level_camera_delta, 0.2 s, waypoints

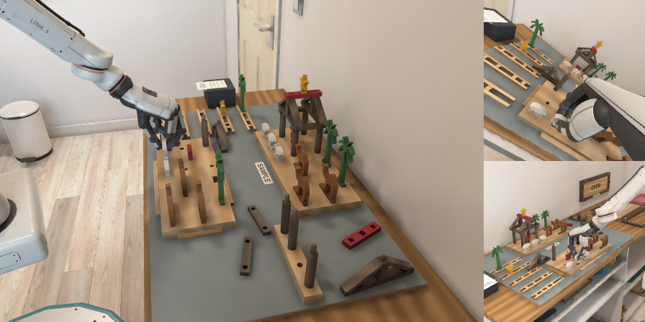R -227 541 933, 2 100 1, 98 -2 22, 7, tips 21 52 176, 34 80 178, 9 81 178, -15 61 79, -31 60 72. Base. Camera 630, -1 54 84, 100 1 0

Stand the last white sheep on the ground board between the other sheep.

R501503500499500500493t502513496i498493498m499493497r500500500l501500500
